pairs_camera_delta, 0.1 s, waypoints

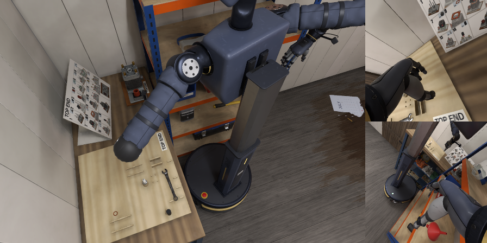R 608 -315 1254, 3 55 83, -88 41 -24, 96, tips 15 -12 123, 21 106 124, 4 106 125, -13 107 122, -28 104 102. L -225 52 1177, 2 56 83, 92 -34 21, 37, tips 15 -10 125, 15 -80 126, 6 -43 74, -10 -40 66, -21 -39 59. Base. Camera 1135, -4 -55 -83

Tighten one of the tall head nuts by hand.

R: position x=+0 y=+0 z=+1 rotation rx=-0.1 ry=-0.2 rz=-0.2 thumb thumb_x=+0 thumb_y=+0 thumb_z=+0 index index_x=+0 index_y=+0 index_z=+0 middle middle_x=+0 middle_y=+0 middle_z=+0 ring ring_x=+0 ring_y=+0 ring_z=+0 | L: position x=-15 y=-21 z=+10 rotation rx=+0.4 ry=+1.0 rz=+1.6 grip=-11 thumb thumb_x=+0 thumb_y=-9 thumb_z=+0 index index_x=+0 index_y=+8 index_z=+0 middle middle_x=+0 middle_y=+0 middle_z=+1 ring ring_x=+0 ring_y=+0 ring_z=+0 little little_x=+0 little_y=+0 little_z=+0 | base forward=+0 left=+0 turn_left=+0.0
